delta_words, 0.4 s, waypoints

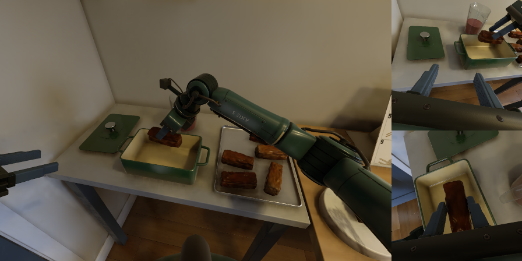R -102 355 422, -57 80 20, 34 1 94, 38. L -353 309 260, 43 49 75, 87 1 -50, 65. Base. Head 0 40. Camera 1268, 0 64 77, 100 0 0

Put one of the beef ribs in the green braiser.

R left 31 near 10 ccw 9 close 10 L right 0 B500500500
